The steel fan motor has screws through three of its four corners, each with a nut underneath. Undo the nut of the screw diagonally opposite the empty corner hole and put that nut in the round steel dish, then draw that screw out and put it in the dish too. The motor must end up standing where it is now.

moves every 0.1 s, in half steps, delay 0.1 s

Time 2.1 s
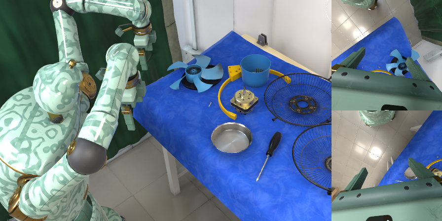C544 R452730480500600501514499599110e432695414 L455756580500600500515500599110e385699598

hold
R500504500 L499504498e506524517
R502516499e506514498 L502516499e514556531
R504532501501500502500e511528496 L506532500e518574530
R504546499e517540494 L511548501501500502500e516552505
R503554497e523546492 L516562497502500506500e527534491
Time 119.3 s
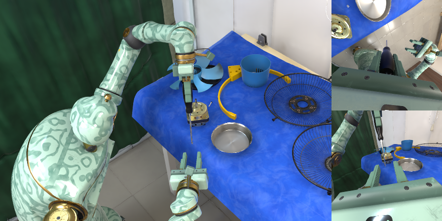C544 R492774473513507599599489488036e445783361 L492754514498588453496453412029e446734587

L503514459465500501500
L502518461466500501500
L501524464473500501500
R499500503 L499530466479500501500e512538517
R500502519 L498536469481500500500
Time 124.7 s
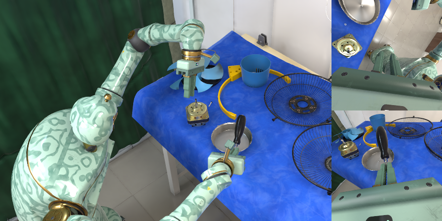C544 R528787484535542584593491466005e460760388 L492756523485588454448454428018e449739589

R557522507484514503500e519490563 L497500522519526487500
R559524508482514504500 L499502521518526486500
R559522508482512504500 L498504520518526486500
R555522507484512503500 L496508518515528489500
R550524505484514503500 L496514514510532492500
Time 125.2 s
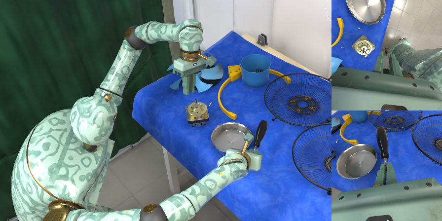C544 R546794486542557570589488456005e465758406 L492758529488596476424476439016e447733586

R540524506488512502500 L496520508506534492500
R525524506 L494522506504532492500e503510508
R515524506 L493522504503532495500e505514509
R508524506 L495524504503534495500
R502522506 L494524506504534494500
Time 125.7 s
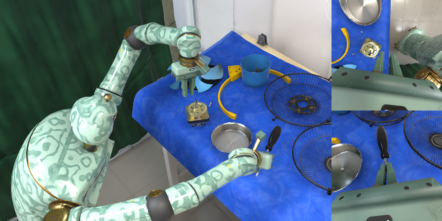C544 R556802488546564562586486451005e467764419 L491763532490598486408485464016e447734587

R500520506 L494524506504532492500
R499518504 L495524504502532493500
R501514502 L496524506503534495500
R500512500 L496524506504534494500
R498508501 L495522504504532494500
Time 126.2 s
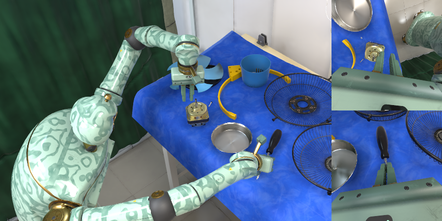C544 R557808489546564562586486450005e468767421 L490770533492599492401491494016e447736589

R498504501 L495522504504532492500
L494524506502534493500
R498498501 L494524506503534495500e502516512
L496524506504532494500
L497524503504532492500
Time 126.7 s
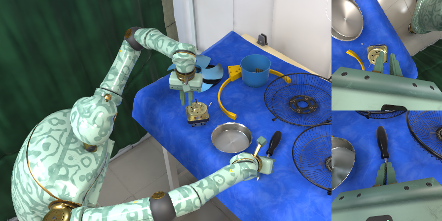C544 R557809489546564562586486450005e468768421 L489777535496600497403497525016e447739591

L497526503502534493500
L495528504503532495500
L496532501501530497500
L498534501500530500500
L498536501500530500500
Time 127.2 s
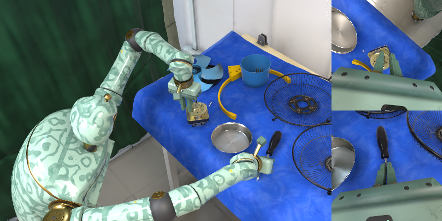C544 R557809489546564562586486450005e468768421 L489784535501600500414500551016e446742594

L498528501500522500500
L497512499500510500500
L497502499
hold
hold
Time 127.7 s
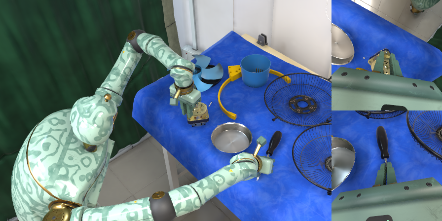C544 R557809489546564562586486450005e468768421 L489791535500600500425500566016e447744595

R498498501500500500519 L498502501
L498508501
L499510498
R499496498 L499510498
R496486495 L497510499
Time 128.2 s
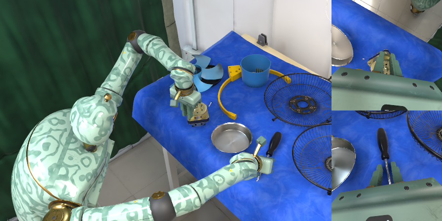C544 R557809489546564562586486450024e468768421 L489793535500600500425500566016e447745595

R493474492 L498514501
R489460485 L498516501e506514504
R486450477 L498514501
R478444471 L497508499
R468446466
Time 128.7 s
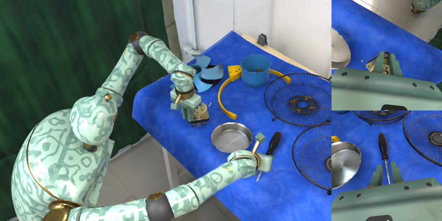C544 R554800485546564562586486450024e467762416 L489797535500600500425500566016e448747596

R453450461501506504500
R439456455503512508500
R425458451503516509500e445416434
R415460448503516509500e436420435
R413460447503516509500e438440432
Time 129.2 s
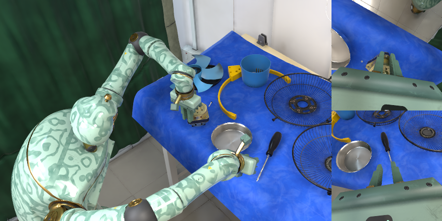C544 R539788474549565559581491442024e457744399 L489798535500600500425500566016e448747596

R413460447504514511500e438460426
R414462449504514511500e438474428
R419464451503514509500e441486431
R450478470e465496457
R482490489e489500487
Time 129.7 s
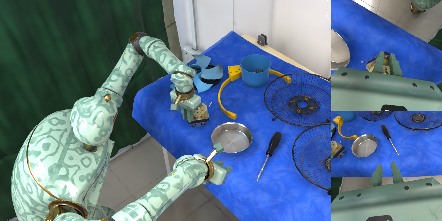C544 R517778460552566555573499432024e440733380 L489798535500600500425500566016e448747596

R498500501499502503500e502502499
Re500500500
R498498501
hold
hold
R498498501 L500500500
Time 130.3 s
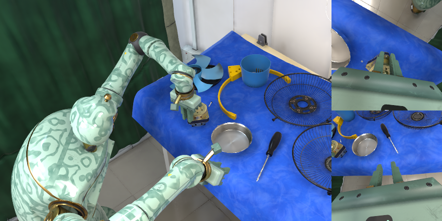C544 R516778460551567554572500431024e439733378 L489798535500600500425500566016e448747596

L500502500
L498504501
L498504501
L498504501
L498504501
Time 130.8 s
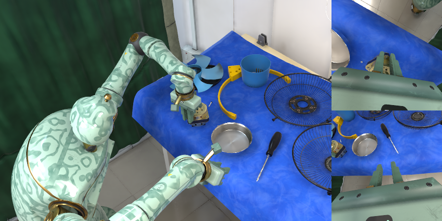C544 R516778460551567554572500431024e439733378 L489798535500600500425500566016e449748596

L498504501
hold
L498502501
L498504501
L498498501
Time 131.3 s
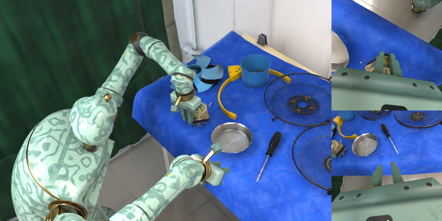C544 R516778460551567554572500431024e439733378 L489799535501600500425500566016e449748596

hold
hold
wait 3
L500500500
L503500501500500500484
hold
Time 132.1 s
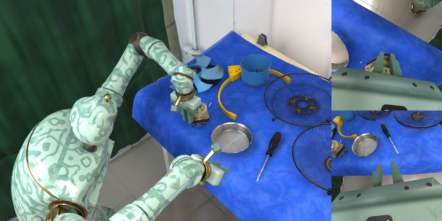C544 R516778460551567554572500431024e439733378 L489799535500600500425500566013e449748596

hold
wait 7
L500496500
L500492500
L498488501
L498486501
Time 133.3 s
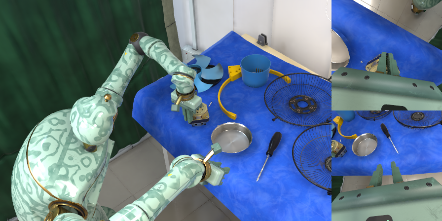C544 R516778460551567554572500431024e439733378 L489799535500600500425500566006e449748596

L498488501
L500488500
L500486500
L500486500
L498488501
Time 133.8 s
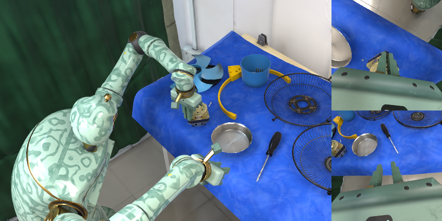C544 R516778460551567554572500431024e439733378 L489796535500600500425500566006e448746595

L498488501
L498486501
L500486500
L500488500
L498492501
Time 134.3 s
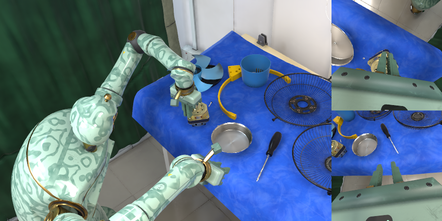C544 R516778460551567554572500431024e439733378 L489792536500600500425500566006e447744595

hold
hold
L499480496
L501462491500498500500
L506462485497486497500
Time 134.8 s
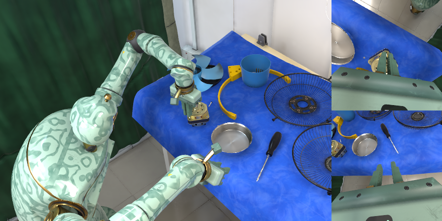C544 R516778460551567554572500431024e439733378 L489790535500600500425500566006e447743594

L510474484496472495500
L514484485496466493500e508500493
L516488484494466494500
L518490484494466494500
L518490484494464494500
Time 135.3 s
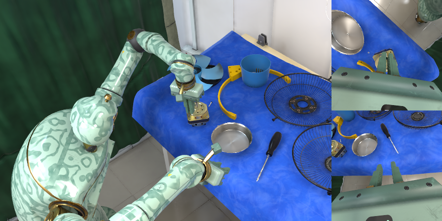C544 R516778460551567554572500431024e439733378 L493784531504600497412505546006e448741591

L518490484494464494500
L518492484494466494500
L518490484496466493500
L518490484496466493500
L518490484495466491500
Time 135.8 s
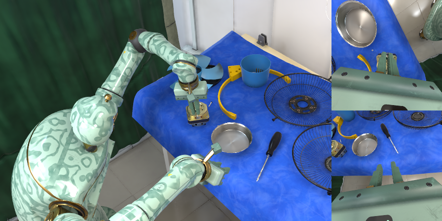C544 R516778460551567554572500431024e439733378 L498781527511599494402512515006e450739589

L518490486493466492500e512502492
L518492486494466494500
L518496486494466494500
L520500485491468492500
L522504484487470492500
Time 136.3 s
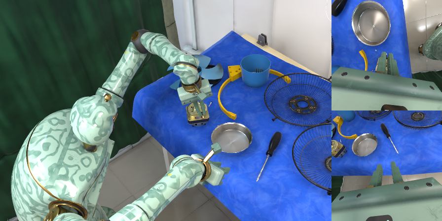C544 R516778460551567554572500431024e439733378 L503780522519598494403518482006e453738586

L522508484482472491500
L522510484482472491500
L523512486483472493500
L525512486485472492500
L525510486484472490500
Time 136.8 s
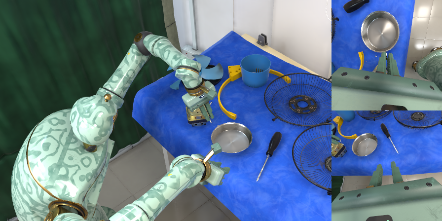C544 R516778460551567554572500431024e439733378 L510782518528595487414519453006e455741586

L525510486484472490500e511522507
L523510486482470491500e510520505
L525510486482470491500e509514501
L525510486484472490500
L523510488484472490500
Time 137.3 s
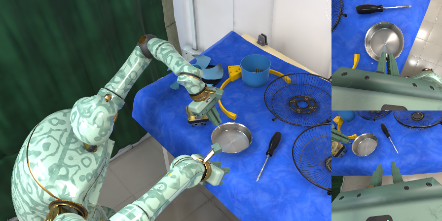C544 R516778460551567554572500431024e439733378 L517785514540590482432516429006e458745586

L523510488484472490500
L523510488483472493500
L523510488483470493500
L523510488484470490500
L523512488484472490500
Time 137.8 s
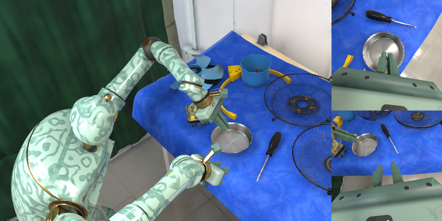C544 R516778460551567554572500431024e439733378 L524789511551584481454507411006e461748585

L522516489485474492500
L518522492492484494500e516518492
L515528493497494497500
L511532496
L508530497
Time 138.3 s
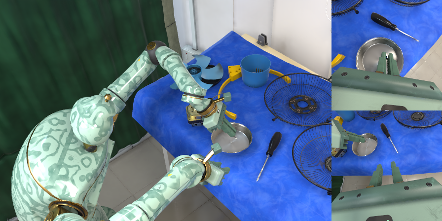C544 R516778460551567554572500431024e439733378 L530794508559579483472500404006e465751583

L504524499
L502520499
L500514500
L500510500
hold
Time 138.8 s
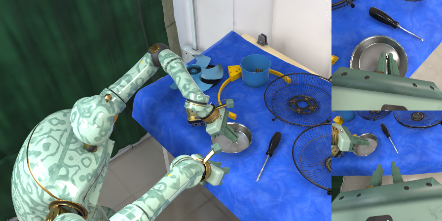C544 R516778460551567554572500431024e439733378 L531801507559579482472500404006e467754582

L498500501
hold
hold
L500500500
L500502500
L498502501
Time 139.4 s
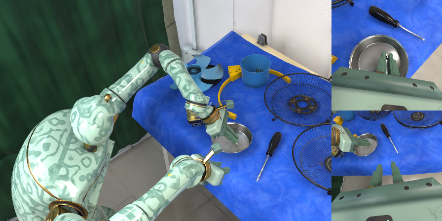C544 R516778460551567554572500431024e439733378 L531802507559579482472500404006e467754582

L497502499500500500514
hold
hold
L498498501
hold
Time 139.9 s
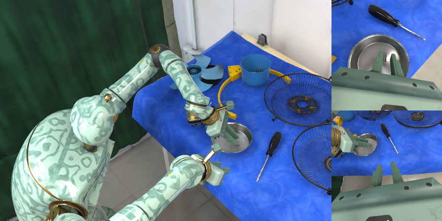C544 R516778460551567554572500431024e439733378 L531803507559579482472500404020e467754582

hold
L498494501
L496474501
L494452502
L493444504
L492448509500498500500
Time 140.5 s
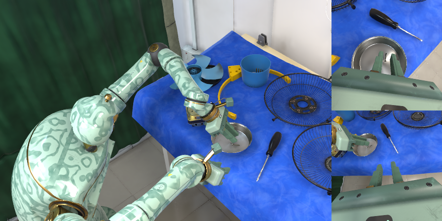C544 R516778460551567554572500431024e439733378 L531798508559579482472500404020e466752582

L491456518499484503500e491486503
L487462525497470505500e491482499
L487470532496464506500
L486472534495464504540
L485474537496464506540
